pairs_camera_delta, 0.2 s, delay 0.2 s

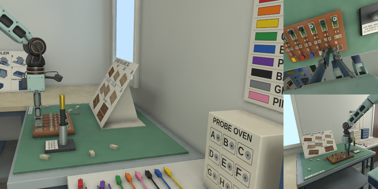R -397 100 1049, -3 98 20, 33 20 -92, 13. Base. Camera 374, 3 -98 -20

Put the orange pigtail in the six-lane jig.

position x=+0 y=-4 z=+1 grip=+10
